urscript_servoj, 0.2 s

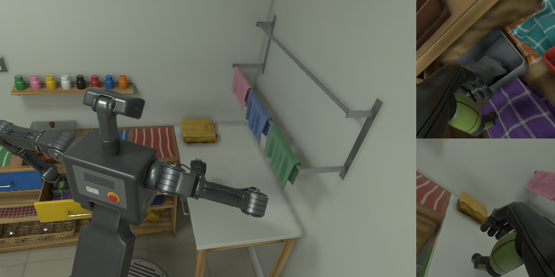R joints 46 76 -91 137 -37 -46 102, 400 -195 312, 54 20 -82, 77 29 58, 39, tips 15 20 124, 21 74 125, 4 74 125, -13 75 121, -27 76 109. L joints 13 87 -86 108 -15 -36 130, 208 472 84, -12 -6 -99, -87 -48 13, 28, tips 15 -26 124, 21 -68 125, 4 -69 125, -13 -69 122, -27 -71 109. Torso joints 470. Base. Camera -683 -506 1383, 78 18 -60, 30 -95 10
servoj([0.7981, 1.3300, -1.5963, 2.3851, -0.6413, -0.7944, 1.7792]) # right
rq_move(151) # right
set_thumb([0.015, 0.020, 0.124]) # right
set_index([0.021, 0.074, 0.125]) # right
set_middle([0.004, 0.074, 0.125]) # right
set_ring([-0.013, 0.075, 0.121]) # right
set_little([-0.027, 0.076, 0.109]) # right
servoj([0.2253, 1.5138, -1.4983, 1.8886, -0.2669, -0.6358, 2.2653]) # left
rq_move(181) # left
set_thumb([0.015, -0.026, 0.124]) # left
set_index([0.021, -0.068, 0.125]) # left
set_middle([0.004, -0.069, 0.125]) # left
set_ring([-0.013, -0.069, 0.122]) # left
set_little([-0.027, -0.071, 0.109]) # left
set_torso([0.470])
set_base([0.000, 0.000, 0.0000])

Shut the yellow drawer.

set_ring([-0.012, 0.075, 0.121]) # right
servoj([0.2463, 1.5583, -1.4841, 1.9253, -0.1548, -0.5907, 2.1725]) # left
set_ring([-0.013, -0.068, 0.122]) # left
set_little([-0.027, -0.070, 0.109]) # left
set_base([0.000, 0.000, 0.0001])
